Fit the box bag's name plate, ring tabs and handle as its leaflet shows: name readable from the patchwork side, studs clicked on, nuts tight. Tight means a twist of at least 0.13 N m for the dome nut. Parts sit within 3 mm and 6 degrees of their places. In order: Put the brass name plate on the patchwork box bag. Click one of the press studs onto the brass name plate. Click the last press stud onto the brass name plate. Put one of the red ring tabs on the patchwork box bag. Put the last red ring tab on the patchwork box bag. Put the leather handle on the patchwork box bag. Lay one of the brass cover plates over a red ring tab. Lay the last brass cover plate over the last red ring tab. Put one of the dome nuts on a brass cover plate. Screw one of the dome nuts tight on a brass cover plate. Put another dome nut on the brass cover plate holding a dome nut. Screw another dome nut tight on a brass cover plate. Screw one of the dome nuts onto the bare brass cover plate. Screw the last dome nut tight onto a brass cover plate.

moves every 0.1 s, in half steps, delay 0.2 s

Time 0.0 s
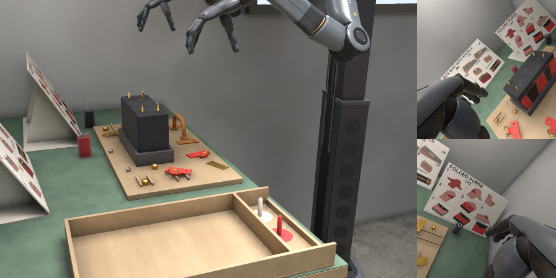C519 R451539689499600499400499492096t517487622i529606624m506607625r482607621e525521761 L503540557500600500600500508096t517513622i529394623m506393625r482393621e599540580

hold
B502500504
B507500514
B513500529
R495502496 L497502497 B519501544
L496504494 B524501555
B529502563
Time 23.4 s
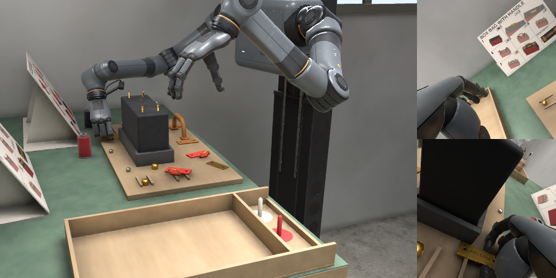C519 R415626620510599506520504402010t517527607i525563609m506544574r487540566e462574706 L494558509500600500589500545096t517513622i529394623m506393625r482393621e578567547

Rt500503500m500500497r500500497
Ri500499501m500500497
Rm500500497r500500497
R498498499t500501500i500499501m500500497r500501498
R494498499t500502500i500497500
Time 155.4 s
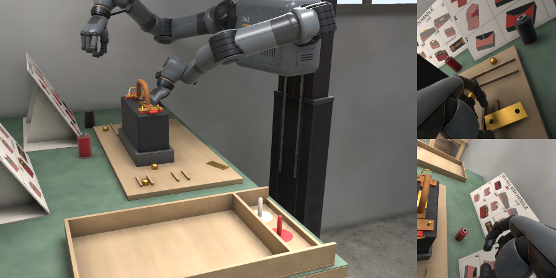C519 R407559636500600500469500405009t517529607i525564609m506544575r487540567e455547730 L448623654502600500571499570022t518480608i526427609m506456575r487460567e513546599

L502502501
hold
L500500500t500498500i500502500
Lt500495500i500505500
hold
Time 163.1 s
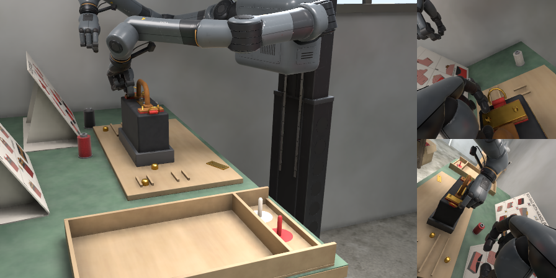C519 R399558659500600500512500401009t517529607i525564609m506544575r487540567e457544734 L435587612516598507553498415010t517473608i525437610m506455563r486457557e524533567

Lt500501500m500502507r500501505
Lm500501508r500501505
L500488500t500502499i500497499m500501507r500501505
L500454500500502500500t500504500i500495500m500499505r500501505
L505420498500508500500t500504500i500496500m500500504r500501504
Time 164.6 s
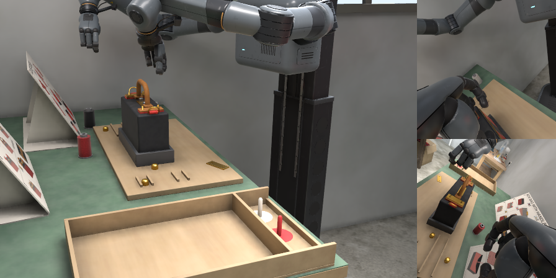C519 R399558659500600500512500401009t517529607i525564609m506544575r487540567e457544733 L467568595513599498505497400022t517480608i526427609m506456575r487459567e542526549

L568596443500544500500
L567596445500540500500e539532487
L566596446499536502500e539524487
L563594447497534501500
L561592448498528499500
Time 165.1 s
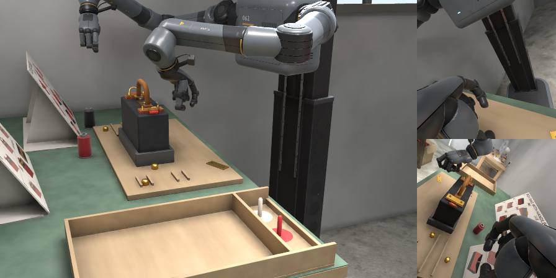C519 R399558659500600500512500401009t517529607i525564609m506544575r487540567e457544734 L486592580510599493465497406022t517480608i526427609m506456575r487459567e554536543

L554586454500520500500
L539578467
L525562478
L510534492
hold
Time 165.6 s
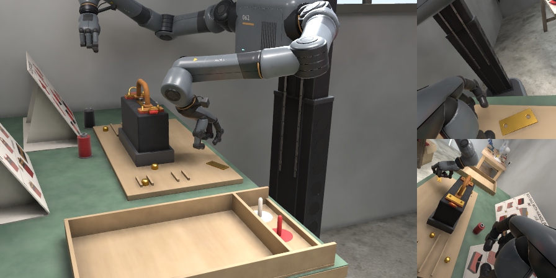C519 R399558659500600500512500401009t517529607i525564609m506544575r487540567e457544734 L501616567508599492445497416022t517480608i526427609m506456575r487459567e564544541

hold
L500498500500502500500
hold
hold
L502500501
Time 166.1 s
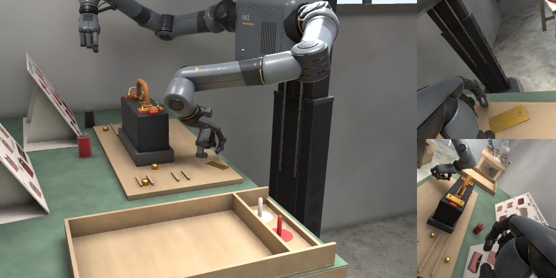C519 R399558659500600500512500401009t517529607i525564609m506544575r487540567e457544734 L503621566508599491445497417022t517480608i526427609m506456575r487459567e564546541

L502504501
L504508502499500502500
L502510501
L502510501
L502512501
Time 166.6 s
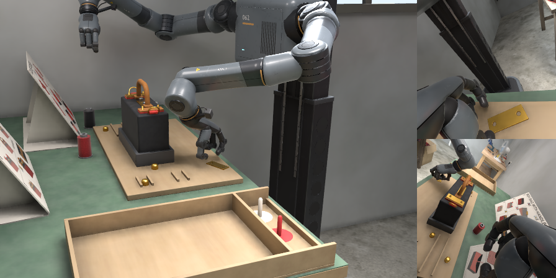C519 R399558659500600500512500401009t517529607i525564609m506544575r487540567e457544734 L503622566507599491445496417022t517480608i526427609m506456575r487459567e565547541

L500512500
L500512500
L500510500
L500510500
L500510500
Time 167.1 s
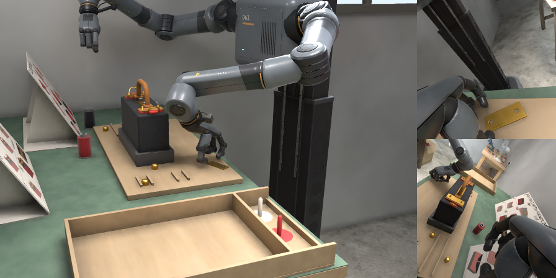C519 R399558659500600500512500401009t517529607i525564609m506544575r487540567e457544734 L503625566507599491445496417022t517480608i526427609m506456575r487459567e564548542

L500512500
L500510500
L500498500
hold
hold
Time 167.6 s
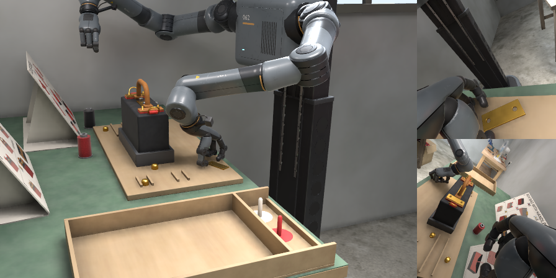C519 R399558659500600500512500401009t517529607i525564609m506544575r487540567e457544734 L503627567507599491445496417022t517480608i526428608m506456575r487459567e564549542

hold
hold
hold
Lt500496500i500503500
Lt500495500i499505500
hold
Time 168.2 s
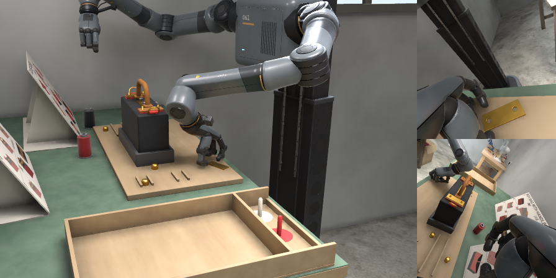C519 R399558659500600500512500401009t517529607i525564609m506544575r487540567e457544734 L503627566507599491445496417021t517480608i526427609m506456575r487459567e564549542

Li499505500
Li499505500
Lt500499500i499505500
Lt500498500i500505500
Lt500496500i500505500
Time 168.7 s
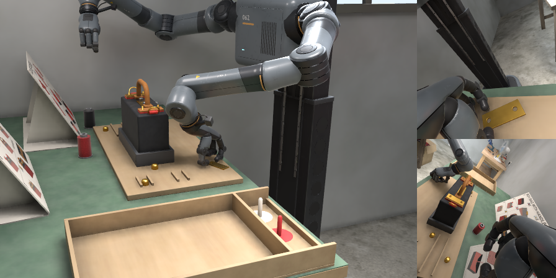C519 R399558659500600500512500401009t517529607i525564609m506544575r487540567e457544734 L503627566507599491445496417013t517475608i526435609m506456575r487459567e564549542

Li500505500
Lt500499499i500502499
Lt501495497i500505497m500500498r500500498
Lt501492496i499508495m500500497r500500497
Lt501491496
Li499509495m500500497r500500497
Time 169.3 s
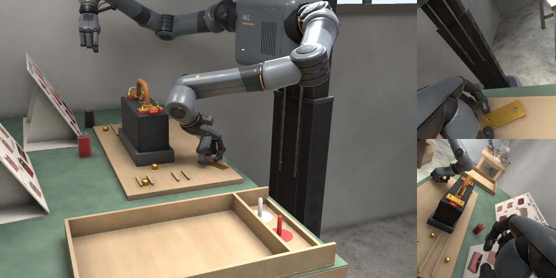C519 R399558659500600500512500401009t517529607i525564609m506544575r487540567e457544734 L503627566507599491445496417010t517474608i525438609m506456574r487459567e564549542

Lm500500497r500500497
Lm500500497
Lm500500497r500500497
hold
L500494500m500500497r500500497
L497482501
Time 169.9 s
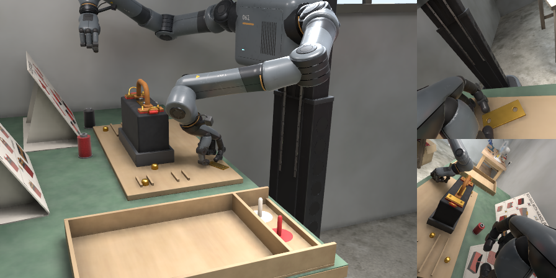C519 R399558659500600500512500401009t517529607i525564609m506544575r487540567e457544734 L503627566507599491445496417010t517473608i525438609m506456569r487459561e564549542

L491460500m500500497r500499498
L480438500
L466416502
L452400505500496500500m500499499r500499499
L443394505501486498500e461456504
